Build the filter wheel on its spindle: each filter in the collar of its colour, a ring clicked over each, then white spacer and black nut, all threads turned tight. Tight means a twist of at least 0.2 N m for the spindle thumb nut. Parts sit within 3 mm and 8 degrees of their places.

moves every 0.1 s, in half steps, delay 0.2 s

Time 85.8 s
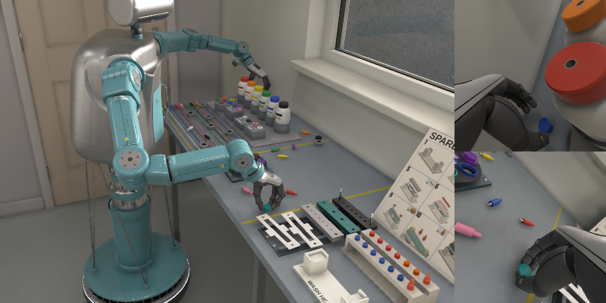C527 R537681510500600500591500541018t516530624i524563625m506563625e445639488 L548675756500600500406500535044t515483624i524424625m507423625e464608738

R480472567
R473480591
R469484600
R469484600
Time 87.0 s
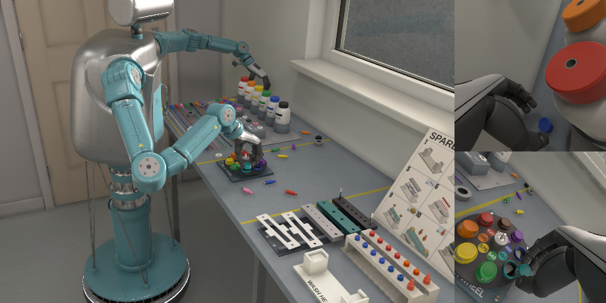C527 R524670557501600500591499542018t516530624i524563625m506563625e454648498 L548675756500600500406500535044t515483624i524424625m507423625e464608738

hold
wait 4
R500500497
hold
R500500500
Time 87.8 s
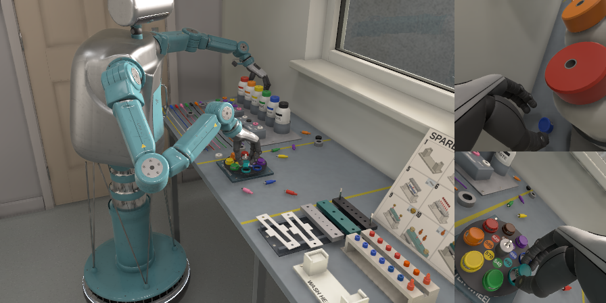C527 R523670559500600501591500542018t516530624i524563625m506563625e455649500 L548675756500600500406500535044t515483624i524424625m507423625e464608738

hold
hold
R500512500
R502522501
R502520501
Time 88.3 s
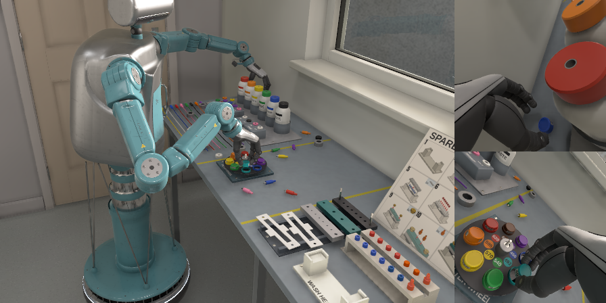C527 R523670559500600501591499542018t516530624i524563625m506563625e454649500 L548675756500600500406500535044t515483624i524424625m507423625e464608738

R500514500
R500512500
R500510500
hold
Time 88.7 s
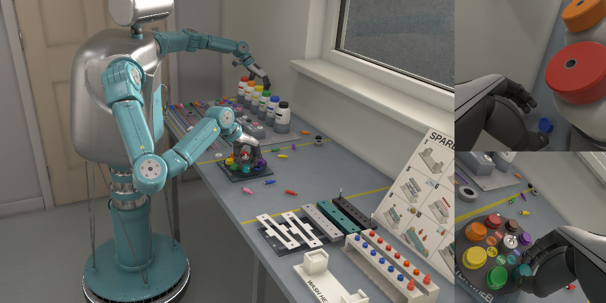C527 R523674559500600501591500542018t516530624i524563625m506563625e453650500 L548675756500600500406500535044t515483624i524424625m507423625e464608738

hold
R500502500499504502500t501508498i500496499m500497499
R500502500499506502500t500503500i500499500m500499500
R500502500500506500500t500499500i500501500m500501500
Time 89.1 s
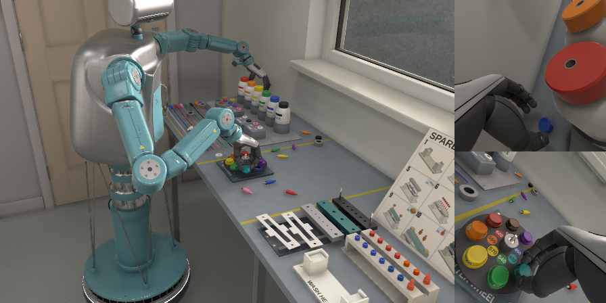C527 R523675559500600501591499542018t516530624i524563625m506563625e453650500 L548674756500600500406500535044t515483624i524424625m507423625e464608738

R500502500500506500500t500499500i500501500
Rt500499500i500502500m500502500
Rt500498500i500503500m500503501
Rt500495500i500506500m500507501
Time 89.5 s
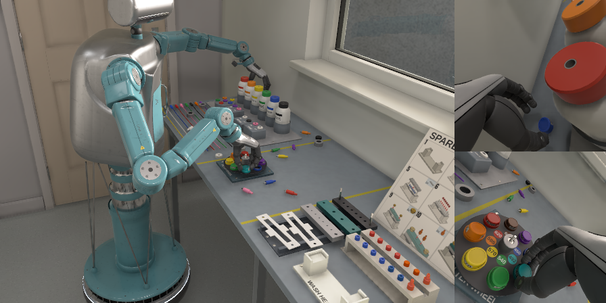C527 R523675559500600500593500538021t516527625i524564626m506563624e453651501 L548675756500600500406500535044t515483624i524424625m507423625e464608738

Rm500509501
hold
Rt500501500i500499500m500501500
R498490499t500496500i500504500m500503500
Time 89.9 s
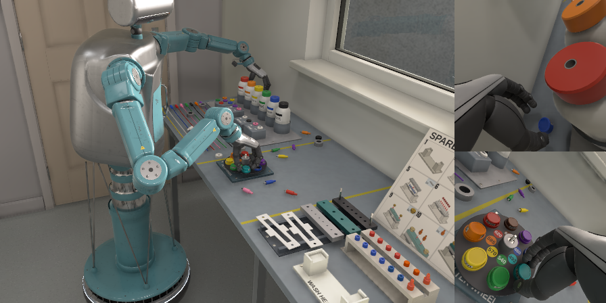C527 R523675559500600500593500538032t515523625i524570626m506571625e453651501 L548675756500600500406500535044t515483624i524424625m507423625e464608738

R496478495t500490500i500510500m500508500
R485472480500494500500t500489500i500511500m500510500
R467476460500490500500
R456480445500488500500
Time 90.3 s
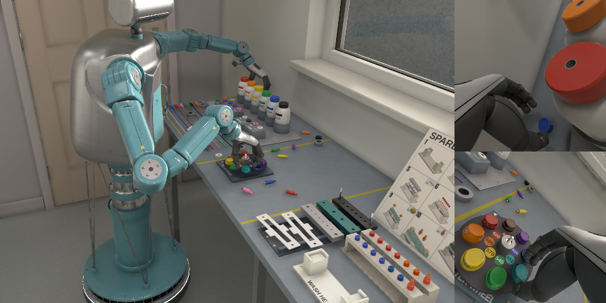C527 R523672559500600500593500538045t515517625i524577626m506577625e453651500 L548675756500600500406500535044t515483624i524424625m507423625e464608738

R454484441500486500500
R460488450500488500500
R469494464499490502500
R483498479
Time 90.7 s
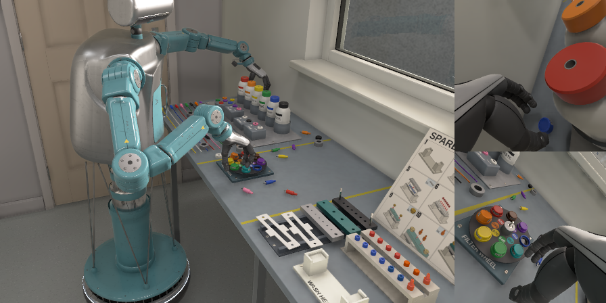C527 R514668548501600500589500546054t515512625i524581626m506582625e443641489 L548674756500600500406500535044t515483624i524424625m507423625e464608738

R494500491
hold
hold
L498520499t500496500i500504500m500503500
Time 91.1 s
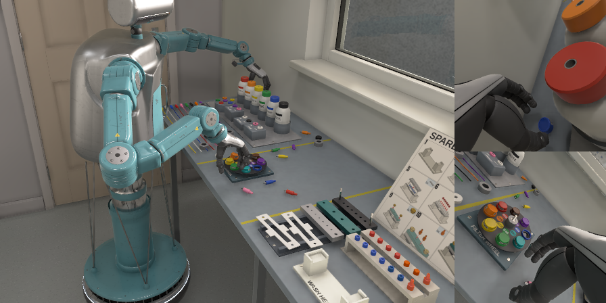C527 R510668544500600500587500549054t515512625i524581626m506582625e437635484 L548675756500600500406500535044t515483624i524424625m507423625e464608738

L498538499t500495500i500505500m500504500
L500538500t500495500i500505500m500504500
L499522502t500495500i500505500m500504500
L500510500t500496500i500505500m500504500
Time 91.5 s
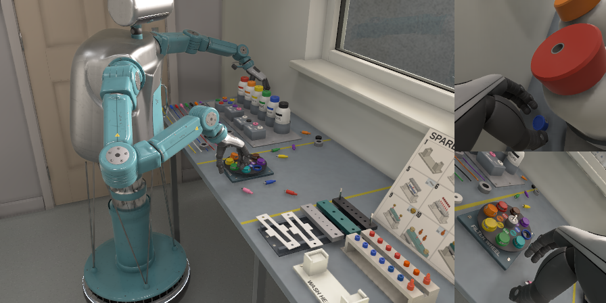C527 R510668544500600500587500549054t515512625i524581626m506582625e437635484 L548679756500600500406500535037t515479624i524428625m507426625e465610737

Lt500496500i500505500m500504500
Lt500496500i500505500m500504500
Lt500496500i500505500m500504500
Lt500495500i500505500m500504500
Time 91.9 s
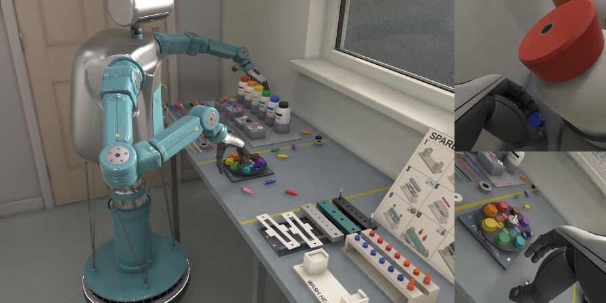C527 R510668544500600500587500549054t515512625i524581626m506582625e437635484 L548681756500600500406500535027t515474624i524434626m507431625e466612736

Lt500495500i500506500m500504500
Lt500501500i500501500m500504501
Lt500497499i499503499m500501500
Lt501492498i499504499m499502499
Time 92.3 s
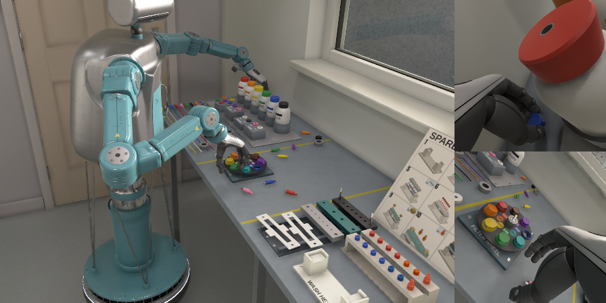C527 R510668544500600500587500549054t515512625i524581626m506582625e437635484 L548681756500600500406500535020t515472625i524438626m507435625e466612736

Lt501486497i499506498m499503498
Lt501486496i499507498m500504498
Li499508498m500505498
hold
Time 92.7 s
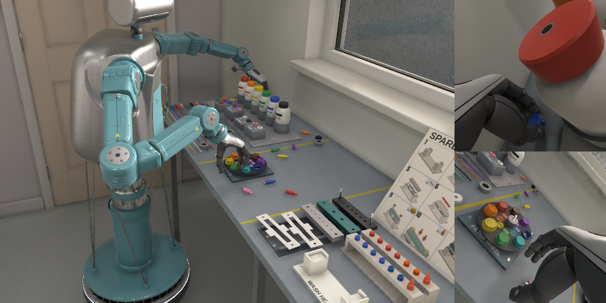C527 R510668544500600500587500549054t515512625i524581626m506582625e437635484 L548681756500600500406500535018t515471625i524438626m506436625e466612736

L500488500
L500470500e495476507
L501440496
L502412487
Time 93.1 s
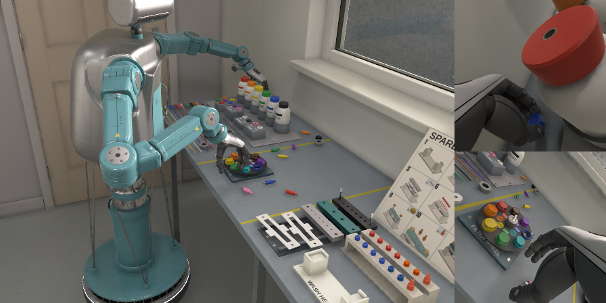C527 R510668544500600500587500549054t515512625i524581626m506582625e437635484 L548680756500600500406500535018t515470624i524439626m506436625e466612736

L501398474499500502500
L501396460499502502500
L503406443
L506418429500504500500
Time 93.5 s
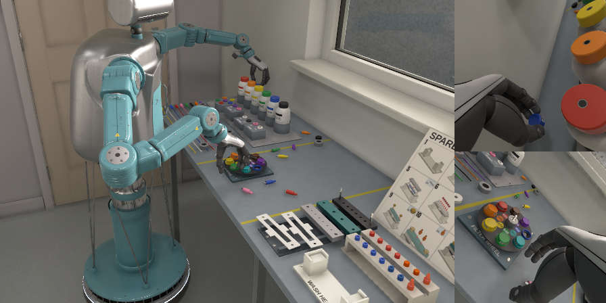C527 R510668544500600500587500549054t515512625i524581626m506582625e437635484 L548662752500600500406500535018t515470624i524439626m506436625e461603740

L506432414
L507446403500504500500e493474503
L509460396500504500500e500478497
Re498506503 L510472392499504502500
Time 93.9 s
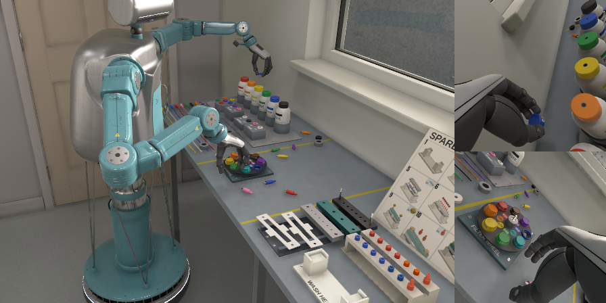C527 R510668544500600500587500549054t515512625i524581626m506582625e437635484 L549645737500600501407500537018t515470624i524439626m506436625e456597742

L508482388497504500500
L508490388498504499500
L508494388500506500500
L508498388
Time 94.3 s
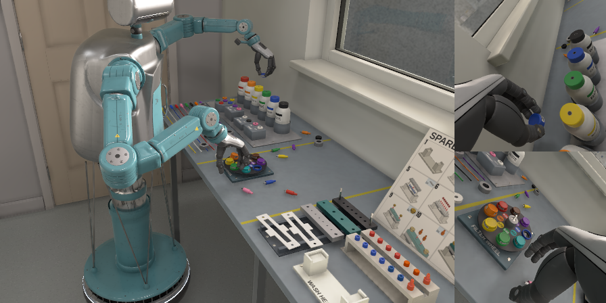C527 R510668544500600499587501549054t515512625i524581626m506582625e437635485 L550640714500600500408500540018t515470624i524439626m506436625e458593741

L506500387497504500500e539482479
L504500386498504499500e544476472
L501500386498506499500
L500500388t502488497i498508497m500506498
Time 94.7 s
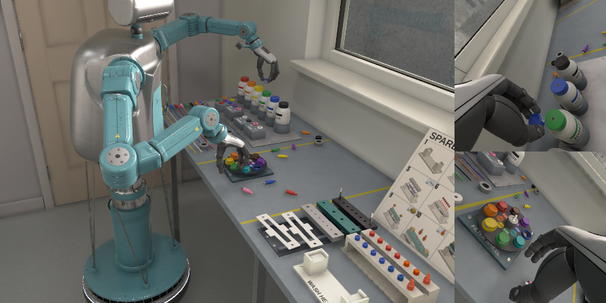C527 R510668544500600499587501549054t515512625i524581626m506582625e437635485 L551640690500600500410500543018t515470624i524439626m506436625e465591737

L498502388499504502500
L496500387500504500500e551478455
L496500387500506500500
L493498388
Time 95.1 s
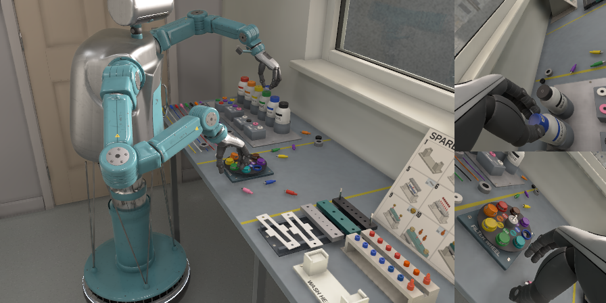C527 R510668544500600499587501549054t515512625i524581626m506582625e437635485 L550640667499600500411499546018t515471624i524439626m506436625e475587729

L490500388498504499500
L490500388498504499500e548482436
L488500389500506500500
L486500388
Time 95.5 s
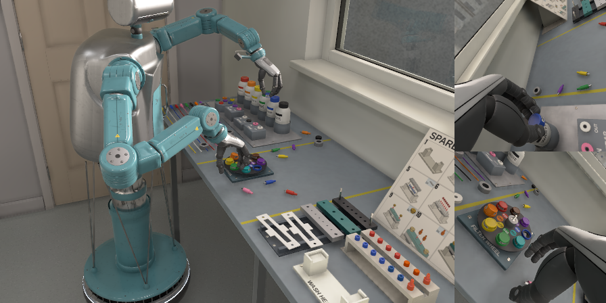C527 R510668544500600499587501549054t515512625i524581626m506582625e437635485 L548640643500600500413500548018t515471624i524439626m506437625e486584718

L483500388500504500500
L482500390498504499500e536492418
L482500390498506499500e531494414
L482502390e526494411
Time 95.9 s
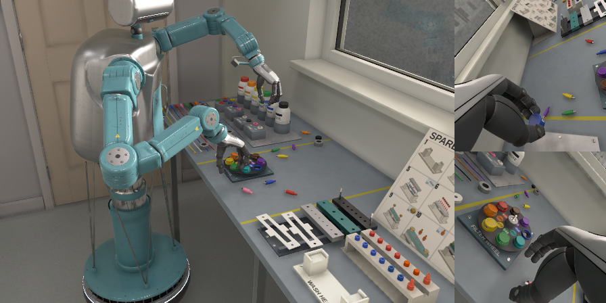C527 R510668544500600499587501549054t515512625i524581626m506582625e437635485 L544640620500600500414499551018t515471624i524439626m506437625e495581701

L480506389500504500500e522502406
L479514390500504500500e518510405
L480520393498504499500e513514402
L479532395498504499500e507520403
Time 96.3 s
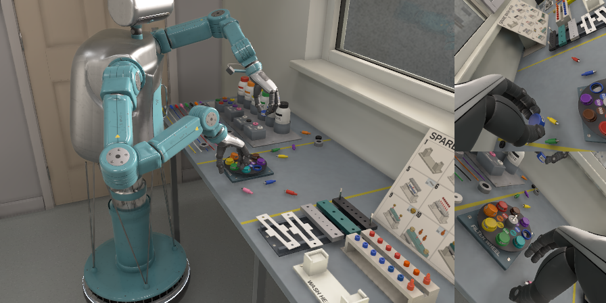C527 R510668544500600499587500549054t515512625i524581626m506582625e437636485 L540641596500600501416499554018t515471624i524439626m506437625e500580682

L482544400498504499500e505542409
R500498500 L484558408498504499500e505574420
L485574424500504500500e501600435
L490590442e495614448
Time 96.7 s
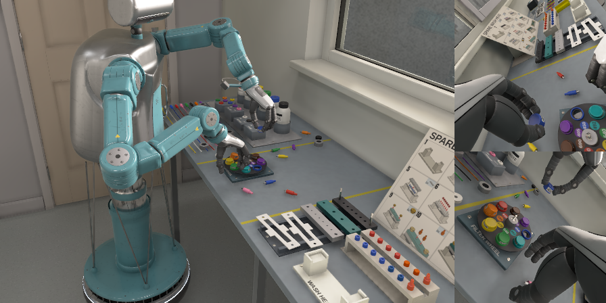C527 R510668544500600499587500549054t515512625i524581626m506582625e437635485 L535648575500600500417500556018t515471624i524439626m506437625e502585662

L493590461498502499500e491604464
L495576482e490582483
L499550494e492552494
L500522500e497524498
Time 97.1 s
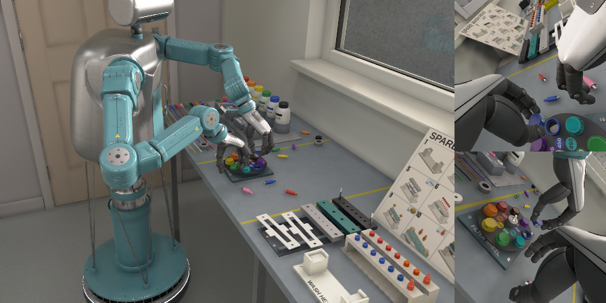C527 R510668544500600499587500549054t515512625i524581626m506582625e437635485 L533666564499600500418499558018t515471624i524439626m506437625e501606650

L500504500
hold
hold
L500502497
L498506496e497516493
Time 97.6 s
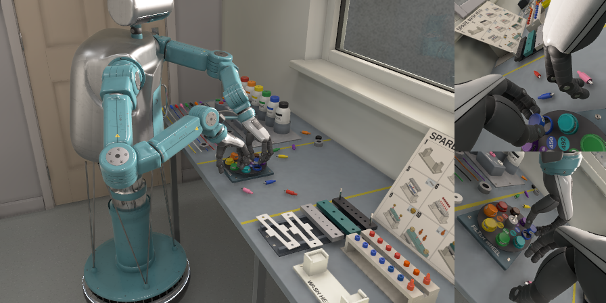C527 R510668544500600499587500549054t515512625i524581626m506582625e437635485 L533670563500600500418500558018t515471624i524439626m506437625e500613650

L498512496e495522497
L500516500e495524497
L500516500
L499514502
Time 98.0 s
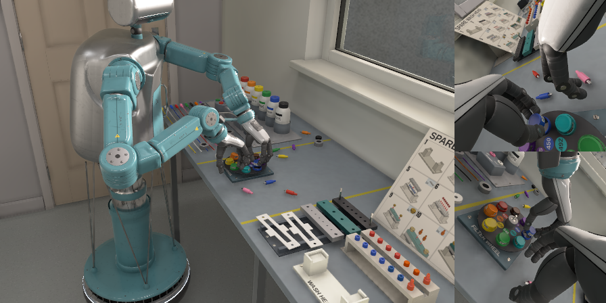C527 R510668544500600500587500549054t515512625i524581626m506582625e437635485 L533672563500600500419500558018t515471624i524439626m506437625e499616649

L500512500
L500510500
hold
L500502500
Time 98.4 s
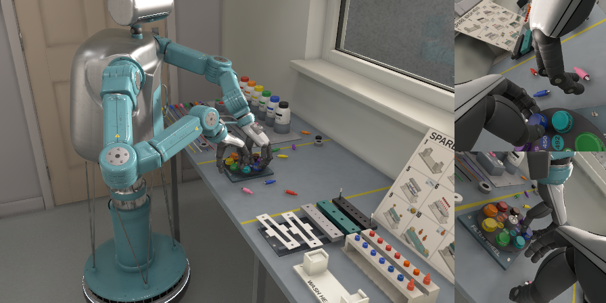C527 R510668544500600499587500549054t515512625i524581626m506582625e437635485 L533675563500600500418500558018t515471624i524439626m506437625e498618649

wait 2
L500500500502500501500
Lt502490498i499506498m500504498
L500502500500498500500t501497499i500502499m500501499
L500502500500496500500t500501500i500499500m500499500
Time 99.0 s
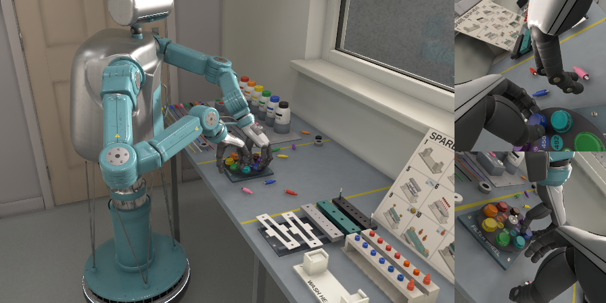C527 R510668544500600499587500549054t515512625i524581626m506582625e437635485 L533675563500600500419500558018t515471624i524439626m506437625e498619649

L500500500500494500500t500501500i500499500m500498500
L500500500500494500500t500501500i500498500m500498501
L500500500500496500500t500502500i500497500m500497501
Lt500505500i500493500m500495500
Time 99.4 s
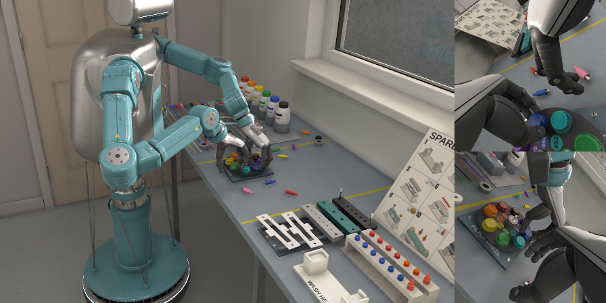C527 R510668544500600500587500549054t515512625i524581626m506582625e437635485 L533675563500600500417500556021t515473625i524438626m507436625e498619648

Li500492500m500495500
Lt500502500i500495500
hold
L500496500
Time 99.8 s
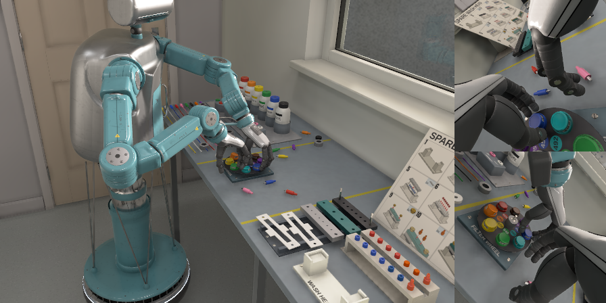C527 R510668544500600500587500549054t515512625i524581626m506582625e437635485 L533675563500600500416500554031t515477625i524431626m507431625e498619648

L500488500
L499478502
L498470503
L498472503
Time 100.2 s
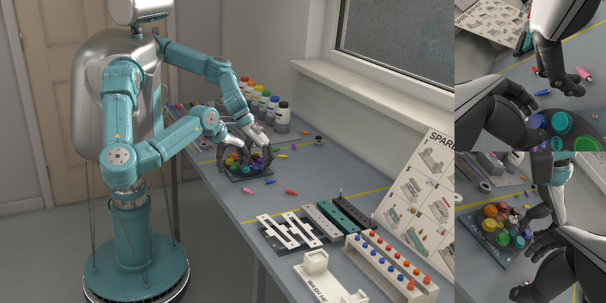C527 R510668544500600500587500549054t515512625i524581626m506582625e437635485 L533674563500600500416500554033t515477625i524429626m507429625e498618648

hold
L500496500
hold
hold
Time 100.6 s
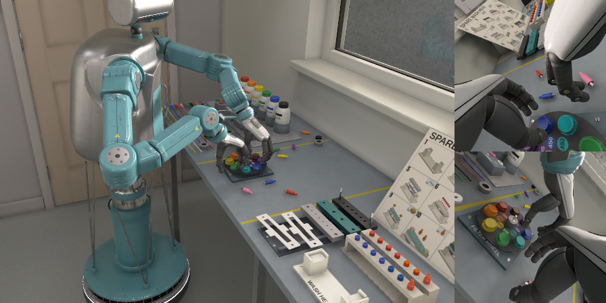C527 R510668544500600500587500549054t515512625i524581626m506582625e437635485 L532669563500600500416500554033t515477625i524429626m507429625e499616649

L494490505t500495500i500504500m500503500
L486480512t500493500i500506500m500505500
L471480528500502500500i500506500m500505500
L456484542502504501500t500494500i500506500m500505500
L448492549t500495500i500506500m500505500e513494555
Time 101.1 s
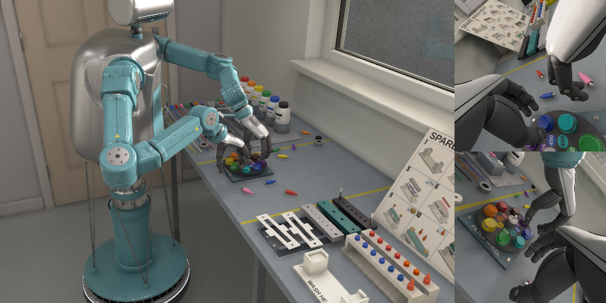C527 R510668544500600500587500549054t515512625i524581626m506582625e437635485 L531667564500600500416500554026t515473625i524433626m507432625e500615651

L446498550502504501500t500495500i500507500m500505500e509494553
L446506550t500495500i500507500m500505500
L448510549500502503500t500495500i500507500m500505500
L460520536500502503500t500495500i499507500m500505500
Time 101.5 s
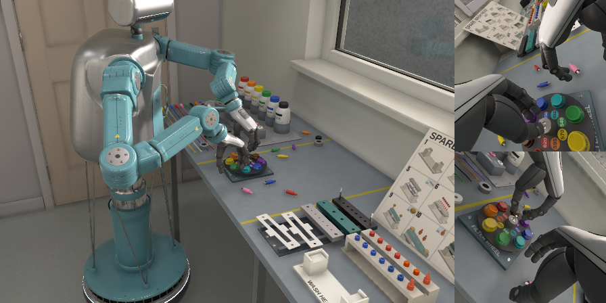C527 R510668544500600500587500549054t515512625i524581626m506582625e437635485 L521665574500600500417500556013t515467625i524440626m507438625e502614662

L477524523t500495500m500505500
L490516510t500494500m500505500
L496506502i500502499m500505500
L500502500502500501500t500495498i500503499m500502499
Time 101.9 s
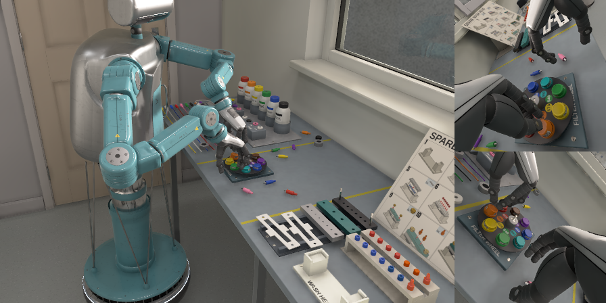C527 R510668544500600500587500549054t515512625i524581626m506582625e437635485 L513668582499600500418499558000t515461625i524448626m507444625e502617669

Lt501493497i499504498m500502498
Lt500496498i499502499m500500499
Lt501496499i499502499m500501500
L501504498
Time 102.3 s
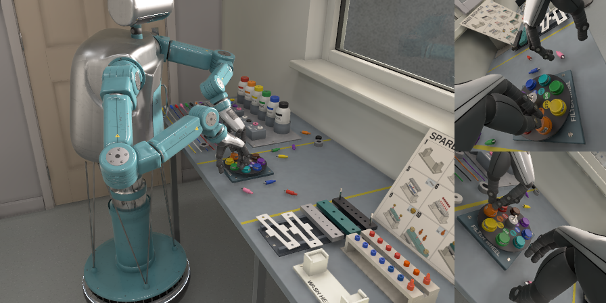C527 R510668544500600500587500549054t515512625i524581626m506582625e437635485 L513669582498600501418498558000t515457624i524450625m507448625e502617669

L501512498t501496499
L498514499
L495508497
L493504495
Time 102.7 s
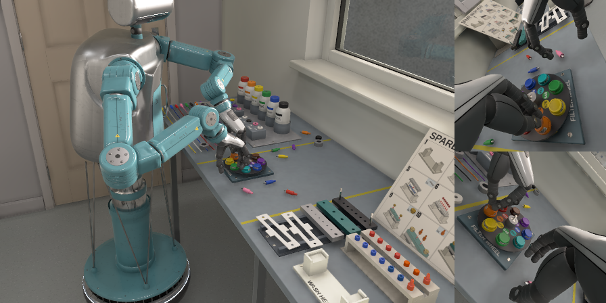C527 R510668544500600500587500549054t515512625i524581626m506582625e437635485 L513671582498600501418498558000t515457624i524449626m507447625e502618669

L493502495
L495502497
L495502497
L497502498
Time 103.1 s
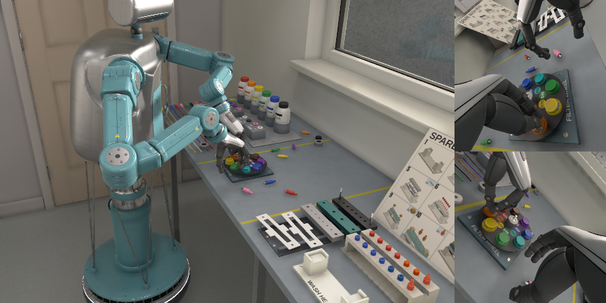C527 R510668544500600500587500549054t515512625i524581626m506582625e437635485 L511672581498600501418498558000t515457624i524449626m507447625e502619668

L497502498
L497502498
L495502497
L497498498
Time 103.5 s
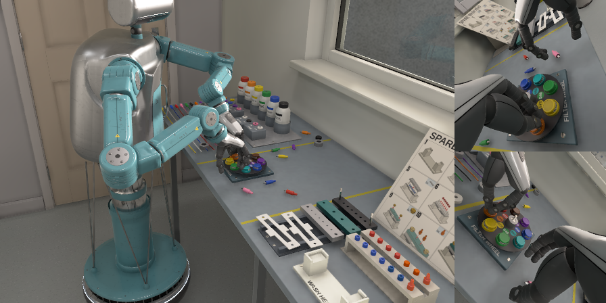C527 R510668544500600500587500549054t515512625i524581626m506582625e437635485 L511672581498600501418498558000t515457624i524449626m507447625e502619668

L498488499
L500474500
L500462500e506474502
L500466500
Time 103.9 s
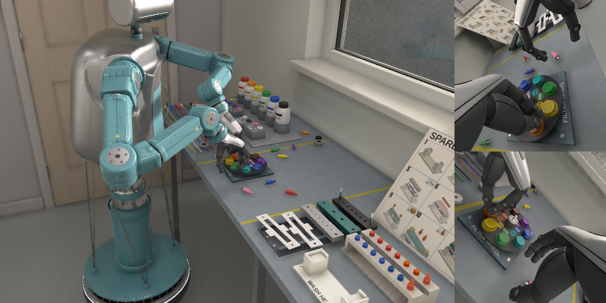C527 R510668544500600500587500549054t515512625i524581626m506582625e437635485 L510671581498600501418498558000t515457624i524449626m507447625e502619667

L500482500
hold
hold
L496502519500506500500
